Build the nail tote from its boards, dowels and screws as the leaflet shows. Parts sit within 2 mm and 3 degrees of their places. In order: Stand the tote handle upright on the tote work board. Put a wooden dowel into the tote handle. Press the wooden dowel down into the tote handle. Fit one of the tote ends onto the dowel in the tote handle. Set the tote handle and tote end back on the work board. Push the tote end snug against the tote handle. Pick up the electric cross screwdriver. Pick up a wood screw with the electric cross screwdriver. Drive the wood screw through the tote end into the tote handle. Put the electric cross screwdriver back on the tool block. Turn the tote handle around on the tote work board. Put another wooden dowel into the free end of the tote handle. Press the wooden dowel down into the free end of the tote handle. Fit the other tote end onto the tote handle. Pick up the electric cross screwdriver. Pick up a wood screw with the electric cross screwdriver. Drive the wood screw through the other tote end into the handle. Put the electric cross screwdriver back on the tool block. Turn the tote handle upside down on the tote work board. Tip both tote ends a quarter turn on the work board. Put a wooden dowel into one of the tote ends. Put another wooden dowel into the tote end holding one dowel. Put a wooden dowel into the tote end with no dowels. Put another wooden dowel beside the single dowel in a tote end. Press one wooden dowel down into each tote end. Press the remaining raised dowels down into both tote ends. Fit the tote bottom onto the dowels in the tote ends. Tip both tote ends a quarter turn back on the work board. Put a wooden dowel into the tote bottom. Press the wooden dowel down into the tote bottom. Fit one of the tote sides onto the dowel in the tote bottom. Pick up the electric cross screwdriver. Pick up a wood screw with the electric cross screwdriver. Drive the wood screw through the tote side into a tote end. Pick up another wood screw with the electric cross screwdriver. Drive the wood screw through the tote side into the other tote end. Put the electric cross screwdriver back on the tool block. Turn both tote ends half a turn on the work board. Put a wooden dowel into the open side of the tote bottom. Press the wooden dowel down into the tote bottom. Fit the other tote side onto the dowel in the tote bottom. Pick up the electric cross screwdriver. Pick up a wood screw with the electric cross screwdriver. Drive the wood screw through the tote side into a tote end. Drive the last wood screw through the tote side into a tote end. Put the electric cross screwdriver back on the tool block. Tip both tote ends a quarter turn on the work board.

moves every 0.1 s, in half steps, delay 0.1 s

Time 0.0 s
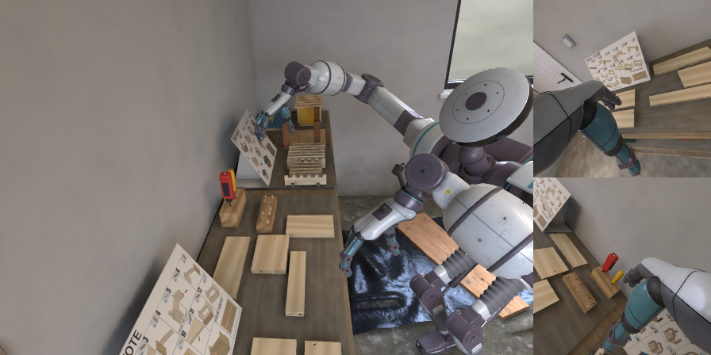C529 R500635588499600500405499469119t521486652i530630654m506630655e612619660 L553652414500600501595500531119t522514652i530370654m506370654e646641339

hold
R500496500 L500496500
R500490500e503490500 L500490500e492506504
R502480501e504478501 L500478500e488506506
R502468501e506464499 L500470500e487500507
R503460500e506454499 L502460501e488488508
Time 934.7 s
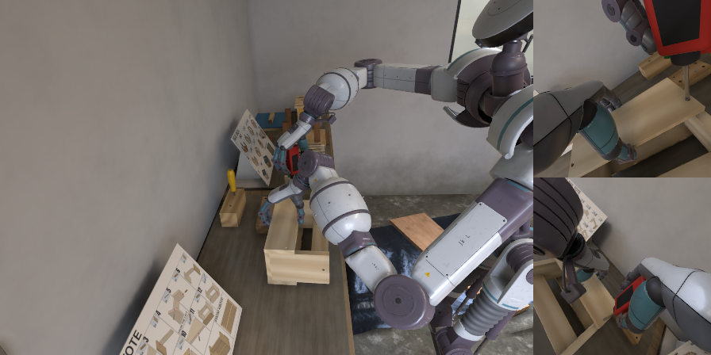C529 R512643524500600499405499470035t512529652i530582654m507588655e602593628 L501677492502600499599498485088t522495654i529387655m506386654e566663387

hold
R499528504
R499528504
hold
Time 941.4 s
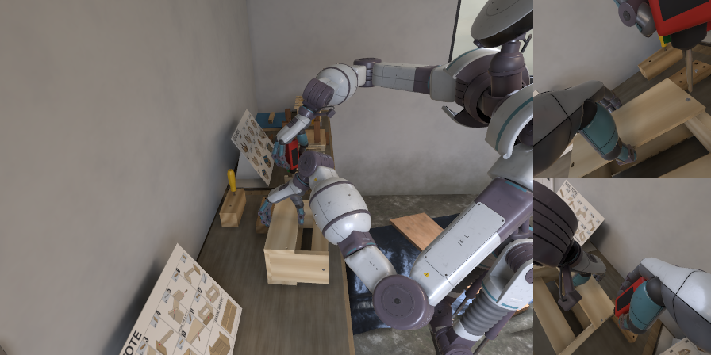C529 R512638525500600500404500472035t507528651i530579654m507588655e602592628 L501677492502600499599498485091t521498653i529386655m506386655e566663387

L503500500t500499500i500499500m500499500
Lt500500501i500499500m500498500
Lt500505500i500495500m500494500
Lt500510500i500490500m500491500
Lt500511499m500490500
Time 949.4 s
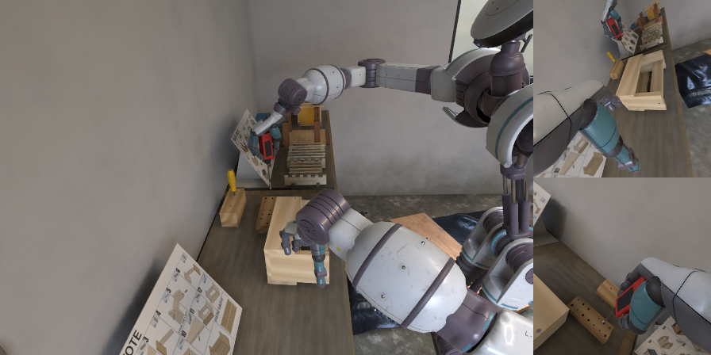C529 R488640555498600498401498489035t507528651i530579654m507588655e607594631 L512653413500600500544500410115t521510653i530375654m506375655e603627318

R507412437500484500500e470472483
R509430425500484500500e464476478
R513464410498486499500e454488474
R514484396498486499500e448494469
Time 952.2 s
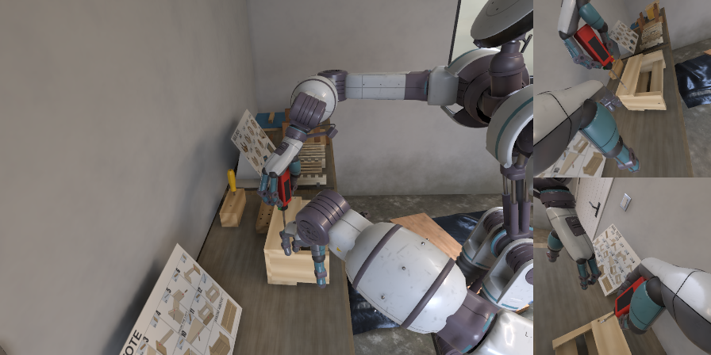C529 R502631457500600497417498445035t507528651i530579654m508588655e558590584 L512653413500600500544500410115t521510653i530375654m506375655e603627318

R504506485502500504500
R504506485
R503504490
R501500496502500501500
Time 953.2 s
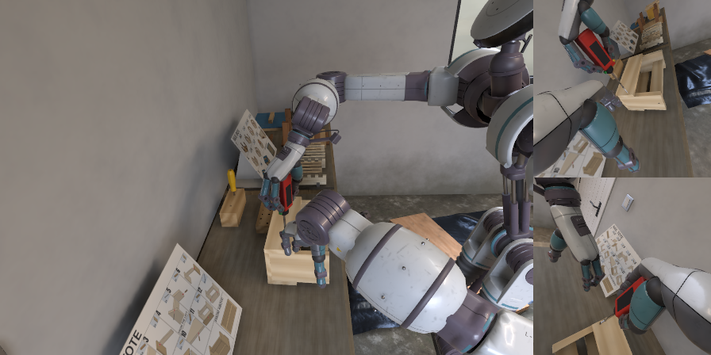C529 R502633454498600498417497445035t507528651i530579654m508588655e556591581 L512653413500600500544500410115t521510653i530375654m506375655e603627318

R499504504
R502504501
hold
R500502500
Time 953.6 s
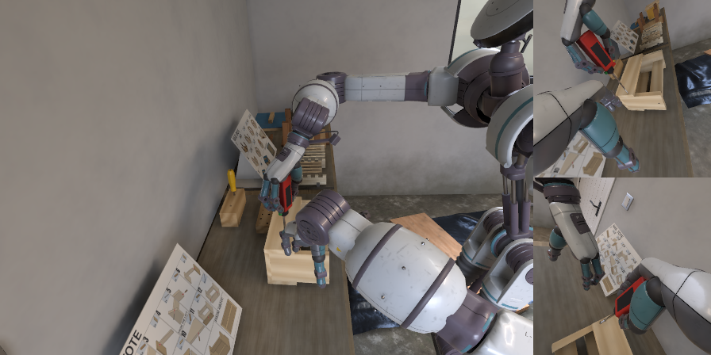C529 R502634455498600498417497445035t507528651i530579654m508588655e556592581 L512653413500600500544500410115t521510653i530375654m506375655e603627318

R500502500
R500504500
R500504500
hold
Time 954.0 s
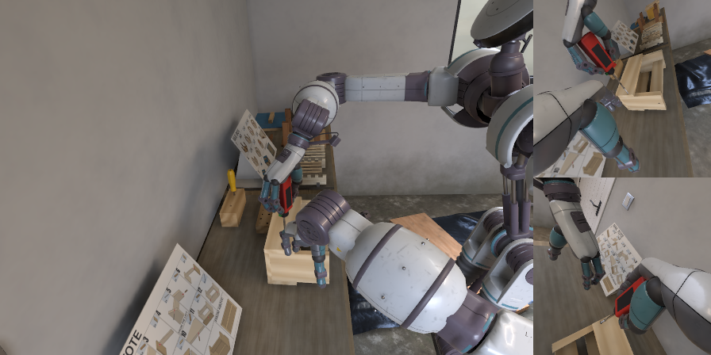C529 R502635455498600498417497445035t507528651i530579654m508588655e556592581 L512653413500600500544500410115t521510653i530375654m506375655e603627318

R500502500
R500502500
R500504500
R500504500
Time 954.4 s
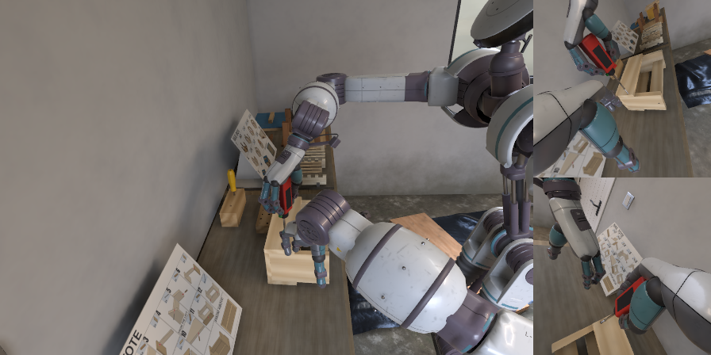C529 R502636455498600498417497445035t507528651i530579654m508588655e557593581 L512653413500600500544500410115t521510653i530375654m506375655e603627318

hold
R503504500
R503504500
R502504501
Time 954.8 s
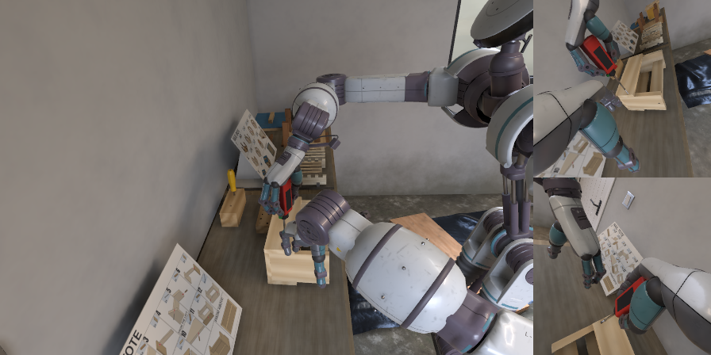C529 R502637455498600498417497445035t507528651i530579654m508588655e557593581 L512653413500600500544500410115t521510653i530375654m506375655e603627318

R500502500
R500502500
hold
hold
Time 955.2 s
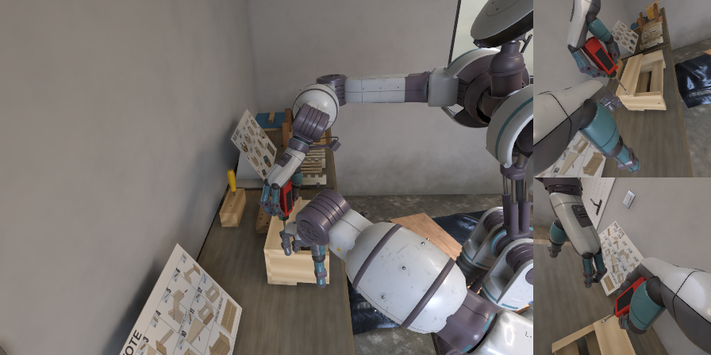C529 R502638455498600498417497445035t507528651i530579654m508588655e557594581 L512653413500600500544500410115t521510653i530375654m506375655e603627318

hold
R500498500
R500502500
R500504500
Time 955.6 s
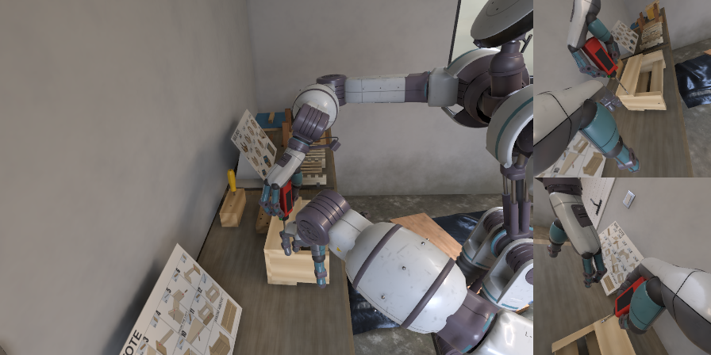C529 R502638455498600498417497445035t507528651i530579654m508588655e557594581 L512653413500600500544500410115t521510653i530375654m506375655e603627318

R500504500
R500502500
R502504501
hold
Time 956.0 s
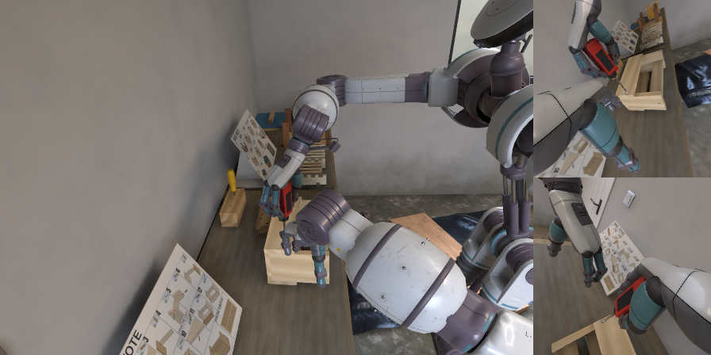C529 R502639455497600498417497445035t507528651i530579654m508588655e557595581 L512653413500600500544500410115t521510653i530375654m506375655e603627318

R500504500
hold
hold
hold
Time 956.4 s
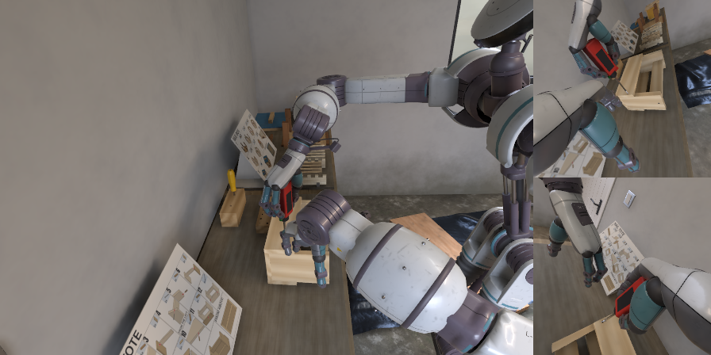C529 R502639454497600498417497444035t507528651i530579654m508588655e557595581 L512653413500600500544500410115t521510653i530375654m506375655e603627318

hold
hold
R500508500
R500512500
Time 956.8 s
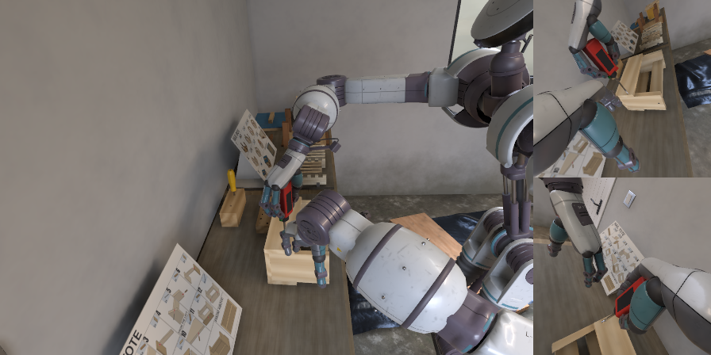C529 R502639454497600498417497444035t507528651i530579654m508588655e557595581 L512653413500600500544500410115t521510653i530375654m506375655e603627318

R500516500
R499516502
R499518502
hold
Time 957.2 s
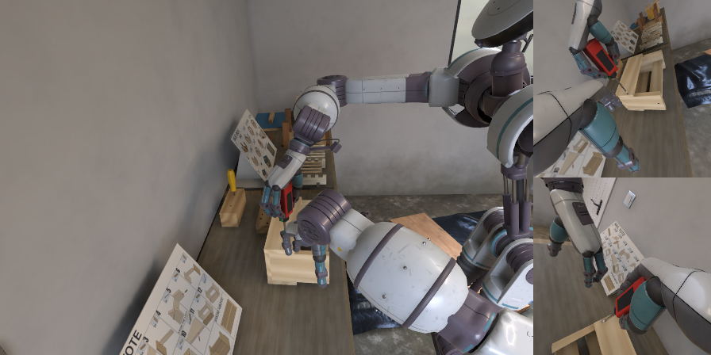C529 R502639454497600498417497444034t506528651i530578654m508588655e557595581 L513653413500600500544500410115t521510653i530375654m506375655e603627318

hold
hold
R499518502
hold
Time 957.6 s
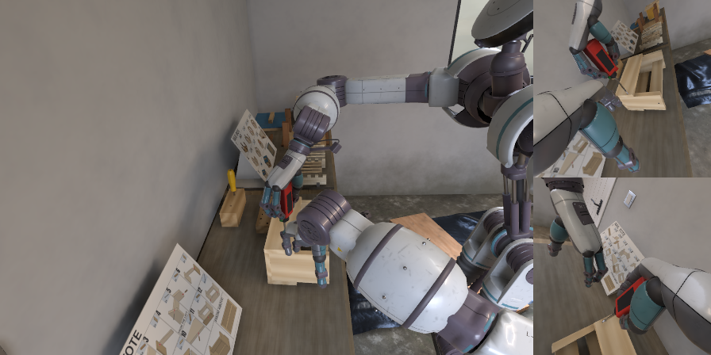C529 R502639454497600498417497444034t506528651i530578654m508588655e557595581 L512653413500600500544500410115t521510653i530375654m506375655e603627318

hold
hold
R497516503t513539489
R497518503
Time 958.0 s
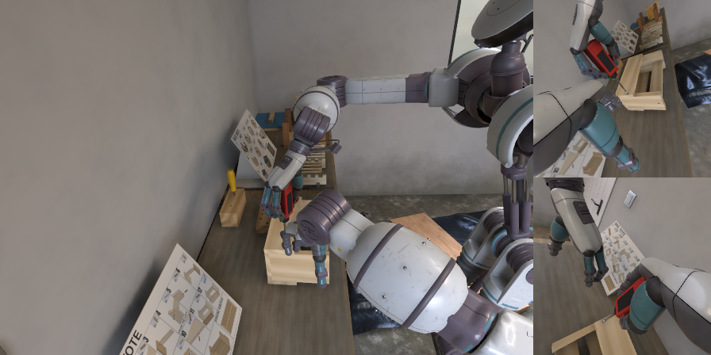C529 R502639454497600498417497444034t505528651i530578653m508588655e557596581 L512653413500600500544500410115t521510653i530375654m506375655e603627318

hold
hold
R499518502
hold
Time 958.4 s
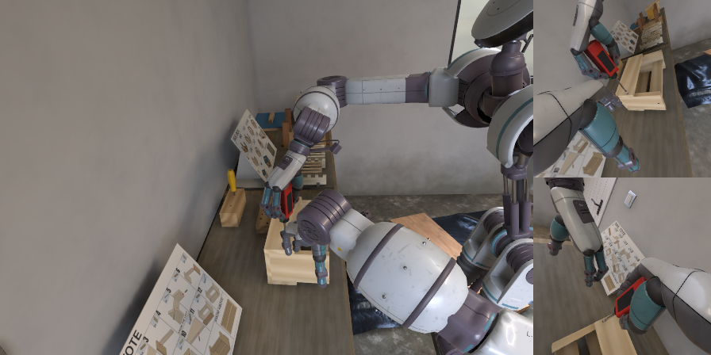C529 R502640454497600498417496444034t506528651i530578653m508588655e557596581 L512653413500600500544500410115t521510653i530375654m506375655e603627318

R499518502
hold
R499518502
hold
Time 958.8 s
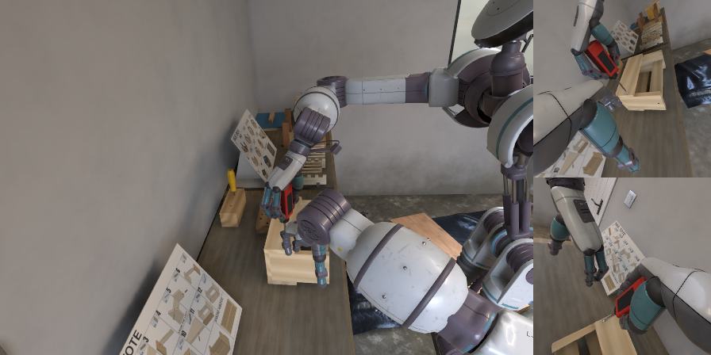C529 R502640454497600498417496444034t506528651i530578653m508588655e557596581 L512653413500600500544500410115t521510653i530375654m506375655e603627318

Rt514540489
hold
hold
hold
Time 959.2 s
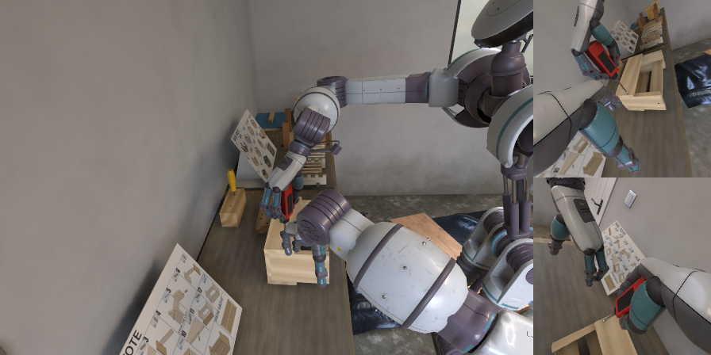C529 R502640454497600498417496444034t506528651i530578653m508588655e557596581 L512653413500600500544500410115t521510653i530375654m506375655e603627318

R497518503
R497522503
R499524502
R499526502t518541488i499479492m498482495
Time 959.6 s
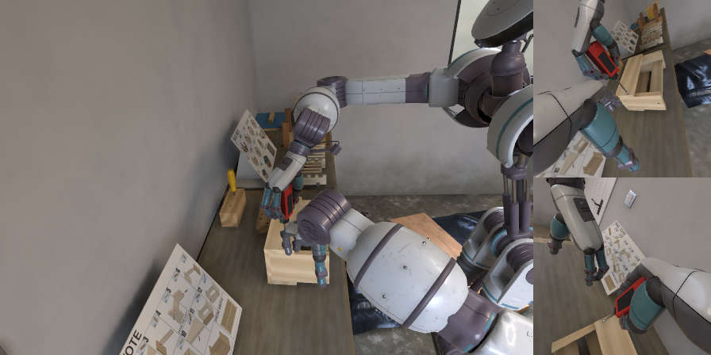C529 R502640454497600498417496444034t506528651i530578653m508588655e557596581 L512653413500600500544500410115t521510653i530375654m506375655e603627318

hold
R496528502
hold
hold
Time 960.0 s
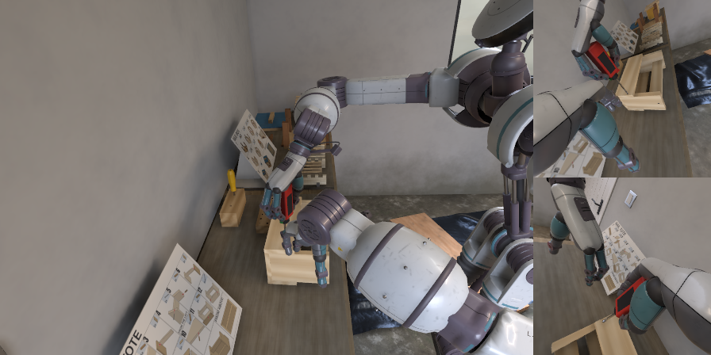C529 R502641454496600498417496444035t507528651i530578653m507588655e557597581 L513653413500600500544500410115t521510653i530375654m506375655e603627318

R499528502
hold
hold
hold
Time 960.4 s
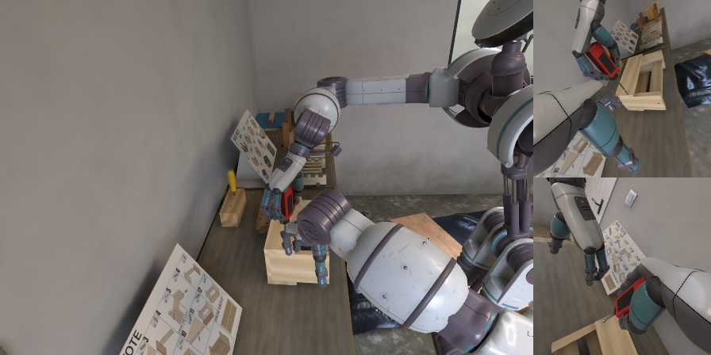C529 R502641454497600499417496444035t507528651i530578653m507588655e557597581 L513653413500600500544500410115t521510653i530375654m506375655e603627318

R497528503
hold
hold
hold
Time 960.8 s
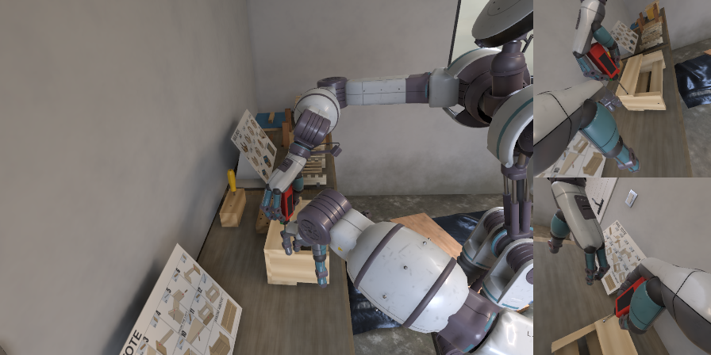C529 R502641454496600499418496444035t507528651i530578653m507588655e557597581 L513653413500600500544500410115t521510653i530375654m506375655e603627318

R497528503
hold
R499528502
hold
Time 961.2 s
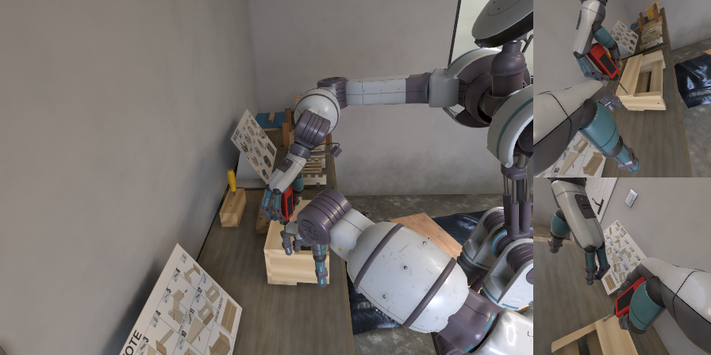C529 R502642454496600498418496443035t507528651i530578653m507588655e557597581 L513653413500600500544500410115t521510653i530375654m506375655e603627318

hold
R496528502
hold
R497528503
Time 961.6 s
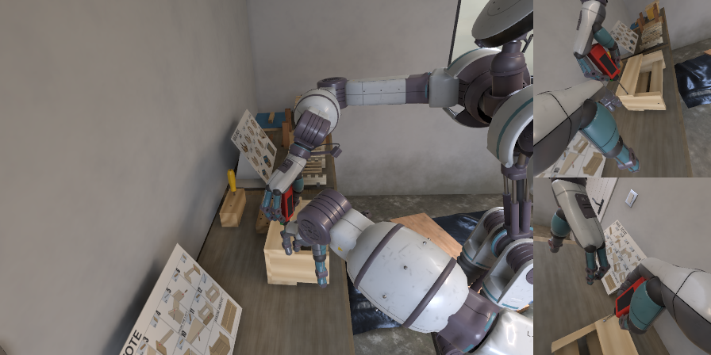C529 R502642454496600499418496443035t507528651i530578653m507588655e557597581 L513653413500600500544500410115t521510653i530375654m506375655e603627318

hold
R497528503
hold
R499528502
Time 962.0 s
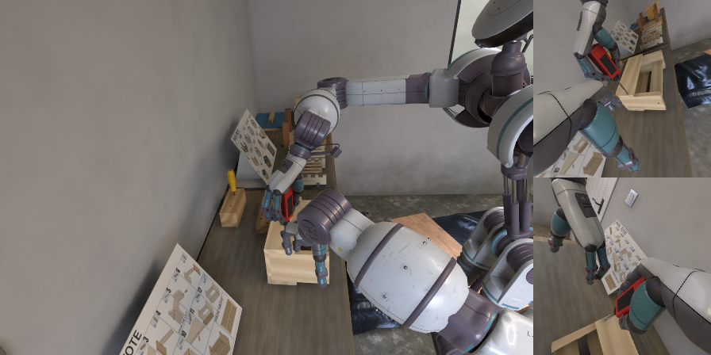C529 R502642454496600499418496443035t507528651i530578653m507588655e557598581 L513653413500600500544500410115t521510653i530375654m506375655e603627318

hold
R496528502
R496528502
hold
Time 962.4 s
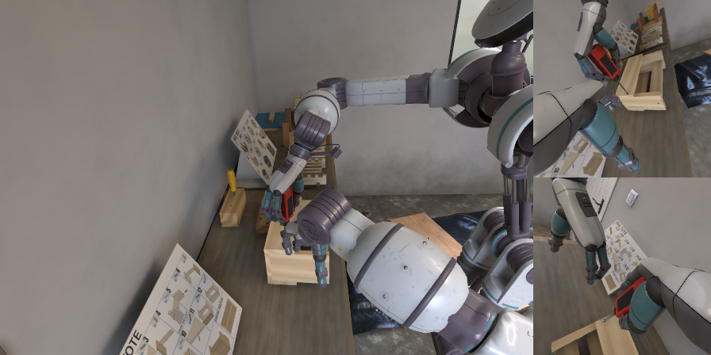C529 R502643454496600499418496443035t507528651i530578653m507588655e557598581 L513653413500600500544500410115t521510653i530375654m506375655e603627318

R499528502
R497528503
R497528503
hold
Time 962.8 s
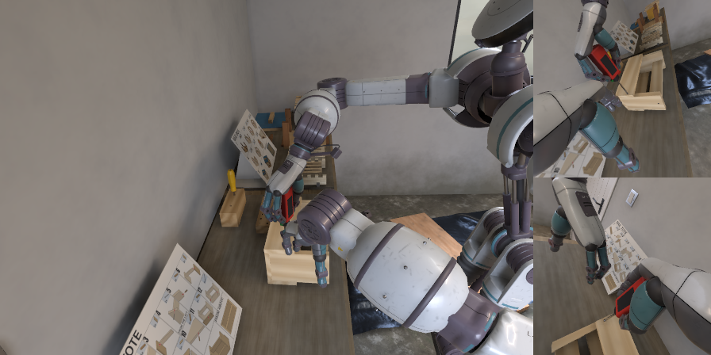C529 R502643454496600499418496443035t507528651i530578653m507588655e557598581 L513653413500600500544500410115t521510653i530375654m506375655e603627318

R497530503
hold
hold
R496528502
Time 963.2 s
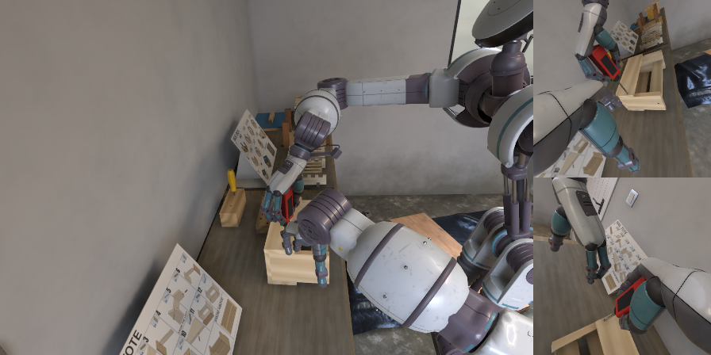C529 R502643454496600498418496443035t507528651i530578653m507588655e557598581 L513652413500600500544500410115t521510653i530375654m506375655e603627318

hold
hold
R497528503
hold
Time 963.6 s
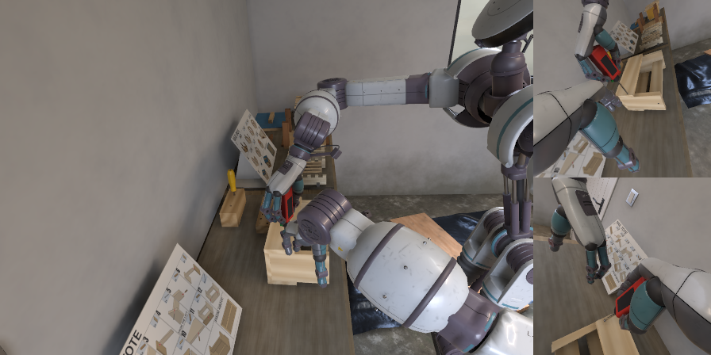C529 R502643454497600499418496443035t506528651i530578653m507588655e557598581 L513653413500600500544500410115t521510653i530375654m506375655e603627318

R497528503
hold
R496530502
hold
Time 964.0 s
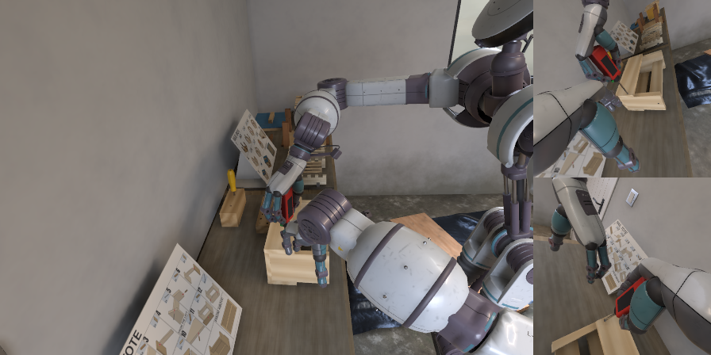C529 R502643454496600498418496443035t506528651i530578653m507588655e557598581 L513652413500600500544500410115t521510653i530375654m506375655e603627318

hold
R497528503
hold
R497528503
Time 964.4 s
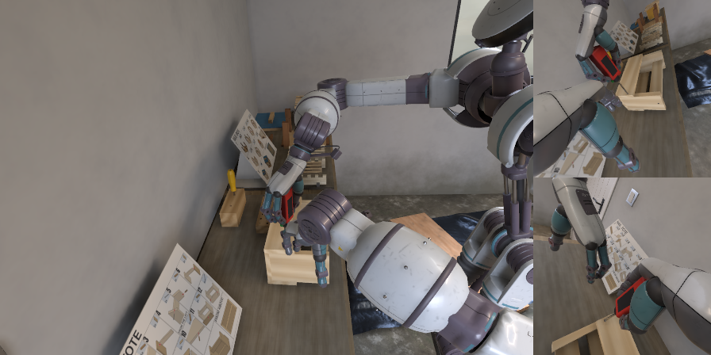C529 R502644454497600499418496443035t506528651i530578653m507588655e557599581 L513653413500600500544500410115t521510653i530375654m506375655e603627318

hold
hold
R496528502
R496530502
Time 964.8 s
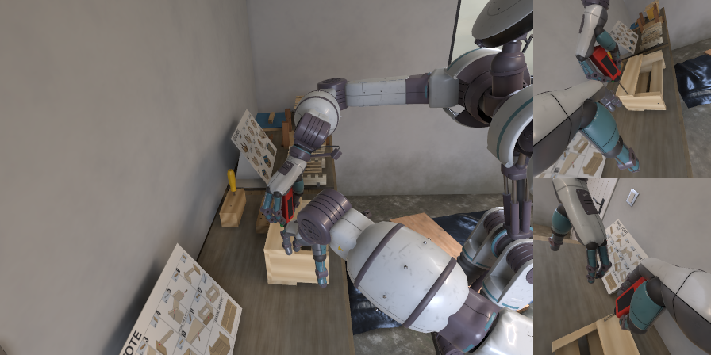C529 R502644454496600498418496443035t506528651i530578653m507588655e557599581 L513652413500600500544500410115t521510653i530375654m506375655e603627318

hold
hold
R497528503
hold
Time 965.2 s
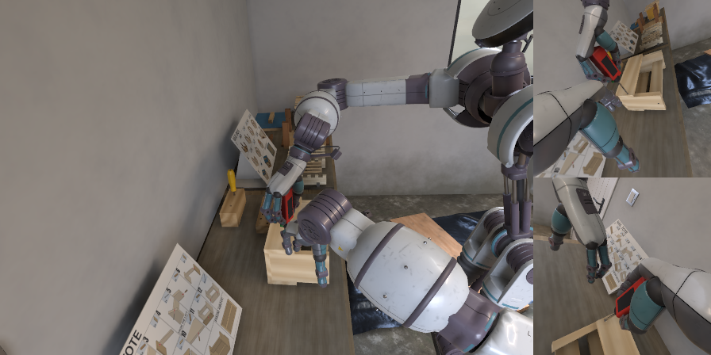C529 R502644454497600499418496443035t506528651i530578653m507588655e557599581 L513652413500600500544500410115t521510653i530375654m506375655e603627318

hold
R496528502
hold
R497530503
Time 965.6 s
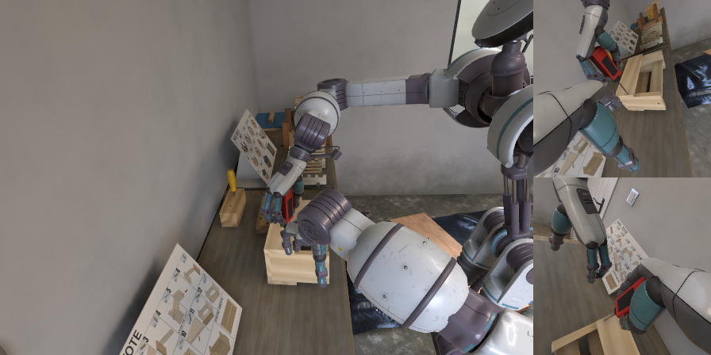C529 R502644454497600499418496443035t506528651i530578653m507588655e557599581 L513653413500600500544500410115t521510653i530375654m506375655e603627318

hold
R497528503
hold
hold
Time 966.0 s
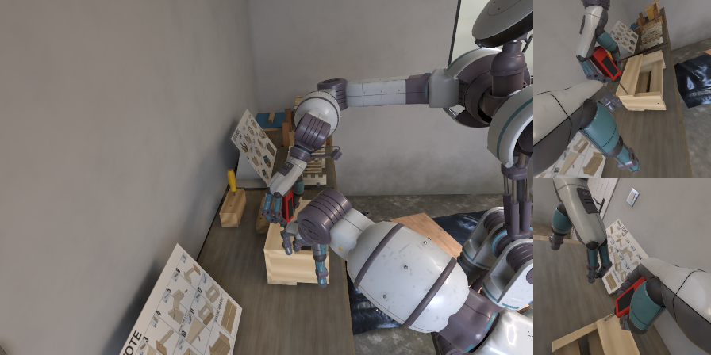C529 R502644454496600499418496443035t506528651i530578653m507588655e557599581 L513653413500600500544500410115t521510653i530375654m506375655e603627318

hold
hold
hold
R496528502
